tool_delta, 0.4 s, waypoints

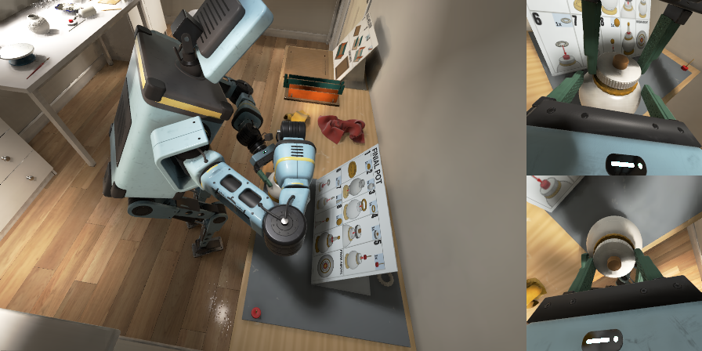R 113 720 532, 1 100 0, -52 0 -85, 68. L 102 752 545, 62 32 -72, -76 0 -66, 103. Base. Camera 853, 4 81 59, 100 -5 0

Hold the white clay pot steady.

R500500501500500598489 L490500504501496499495 B500500500
